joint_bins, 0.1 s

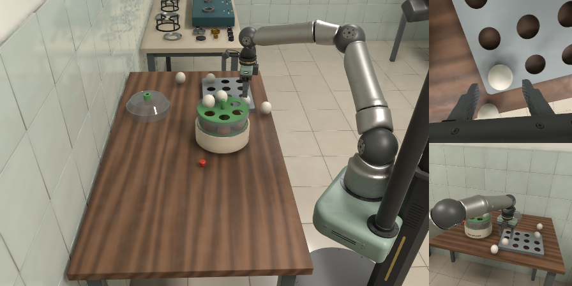R joints 50 52 67 82 -47 78 -10, 612 -118 86, 0 0 -100, 49 -87 0, 62. Torso joints 404. Base. Camera -155 1086 872, 49 -64 -60, -79 -61 0

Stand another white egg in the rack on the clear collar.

127 128 128 128 128 128 128 143 128 128 128 128
